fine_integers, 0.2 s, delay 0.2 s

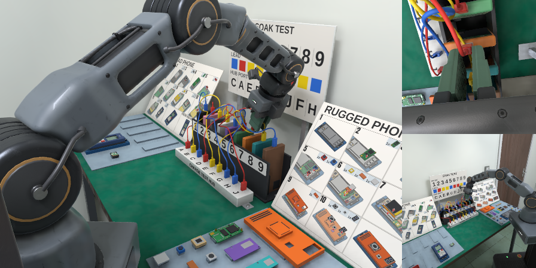R 554 -362 989, 33 21 -92, 55 -83 1, 11. Base. Camera -269 -231 1307, 92 3 -39, 3 -100 0
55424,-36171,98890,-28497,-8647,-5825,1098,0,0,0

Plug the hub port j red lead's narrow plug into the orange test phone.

55487,-36086,97517,-28489,-8637,-5818,21,-2,0,1
